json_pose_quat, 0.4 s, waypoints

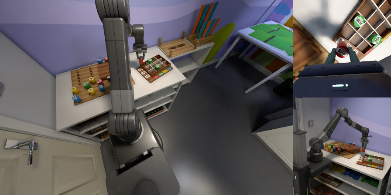R 585 -315 154, 5 -3 -100, -55 -84 0, 40. Base. Camera -107 -31 720, 46 -23 -86, -44 -90 0
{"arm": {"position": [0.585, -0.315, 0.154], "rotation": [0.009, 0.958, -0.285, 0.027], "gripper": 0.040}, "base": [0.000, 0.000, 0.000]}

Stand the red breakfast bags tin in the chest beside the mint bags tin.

{"arm": {"position": [0.491, -0.390, 0.141], "rotation": [0.011, 0.958, -0.285, 0.026], "gripper": 0.030}}
